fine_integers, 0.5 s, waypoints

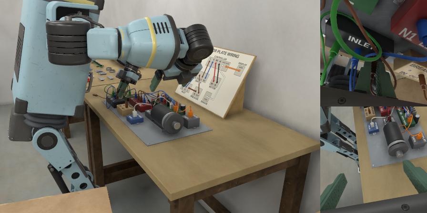R 242 -486 256, 0 70 -72, 100 0 0, 100. L 261 53 64, -55 -15 -82, 27 -96 -1, 10. Base. Camera -190 -1262 518, 43 83 -35, 89 -46 0
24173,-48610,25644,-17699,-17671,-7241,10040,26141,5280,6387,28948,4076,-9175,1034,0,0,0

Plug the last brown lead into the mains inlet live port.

24177,-48610,25645,-17699,-17672,-7241,10040,26083,5287,5753,28947,4076,-9174,50,4,3,1
